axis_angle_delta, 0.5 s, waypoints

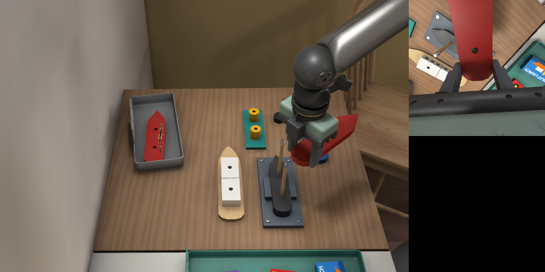R 557 88 173, -3 -3 -100, -64 77 -1, 49. Base. Camera 743 828 929, 2 -72 -69, -100 -1 -2

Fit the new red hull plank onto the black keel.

position: 3.1 2.8 0.4; rotation: 0.03 0.05 1.00 46.8; gripper: 3.9
base: 0.0 0.0 0.0
